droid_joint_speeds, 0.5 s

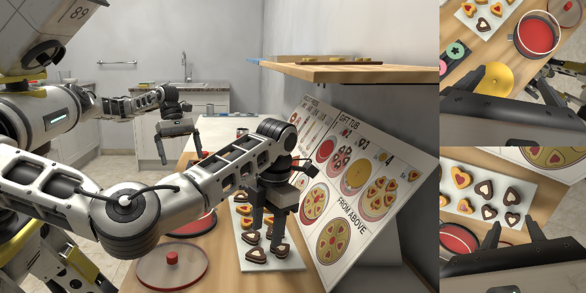R joints 71 19 -55 65 -115 105 10, 556 -138 73, -3 8 -100, 45 -89 -8, 52. L joints 35 72 -27 130 -88 78 -14, 367 214 120, 23 -45 -87, -89 -45 0, 110. Torso joints 338. Base. Camera 424 -673 424, 6 95 -29, 100 -7 0

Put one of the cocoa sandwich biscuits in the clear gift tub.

[0.20, -0.46, -0.19, -0.93, -0.12, -0.10, -0.25, 0.53, 0.00, 0.00, 0.00, 0.00, 0.00, 0.00, 0.00, 0.00, 0.000, 0.000, 0.000, 0.000]
